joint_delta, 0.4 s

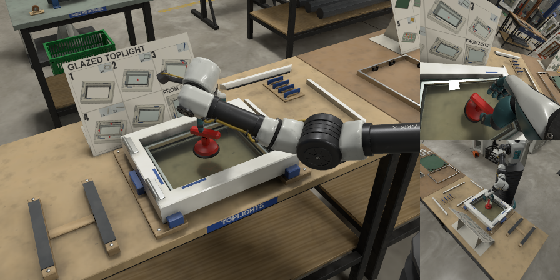R joints 66 19 43 -25 -99 78, 595 -512 1038, 9 5 -99, -15 -99 -7, 45, tips 16 16 124, 21 77 125, 4 77 125, -12 78 122, -28 80 110. Torso joints 361. Base. Camera 483 412 1697, 8 -78 -61, -100 -6 -6

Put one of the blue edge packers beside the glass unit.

R505499493498501500501t500500500i500500500m500500500r500500500l500500500 B500500500
